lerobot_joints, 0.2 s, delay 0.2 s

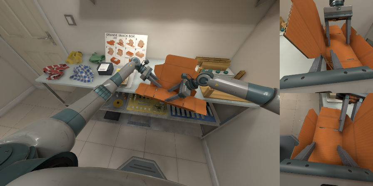R joints 77 47 -89 107 -89 51 -23, 613 -115 869, 14 56 -82, 98 -21 2, 91. L joints 58 11 -42 59 -84 85 -69, 699 -49 889, -20 -82 -53, -98 21 5, 32. Torso joints 675. Base. Head 10 48. Camera 132 13 1399, 66 12 -74, 18 -98 0
{"right_j1.pos": 77.0, "right_j2.pos": 47.3, "right_j3.pos": -88.8, "right_j4.pos": 106.5, "right_j5.pos": -88.9, "right_j6.pos": 50.8, "right_j7.pos": -23.1, "right_grip.pos": 71, "left_j1.pos": 57.6, "left_j2.pos": 11.2, "left_j3.pos": -41.6, "left_j4.pos": 58.7, "left_j5.pos": -83.8, "left_j6.pos": 84.6, "left_j7.pos": -69.3, "left_grip.pos": 25, "t1.pos": 675.1, "forward.pos": 0.0, "left.pos": 0.0, "turn_left.pos": 0.0, "pan.pos": 10.1, "tilt.pos": 48.0}

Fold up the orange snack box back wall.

{"right_j1.pos": 76.5, "right_j2.pos": 46.6, "right_j3.pos": -88.9, "right_j4.pos": 105.0, "right_j5.pos": -87.5, "right_j6.pos": 51.4, "right_j7.pos": -24.3, "right_grip.pos": 72, "left_j1.pos": 57.1, "left_j2.pos": 11.2, "left_j3.pos": -41.4, "left_j4.pos": 60.0, "left_j5.pos": -84.4, "left_j6.pos": 83.2, "left_j7.pos": -70.5, "left_grip.pos": 14, "t1.pos": 674.6, "forward.pos": -0.1, "left.pos": 0.0, "turn_left.pos": 0.0, "pan.pos": 10.2, "tilt.pos": 47.9}
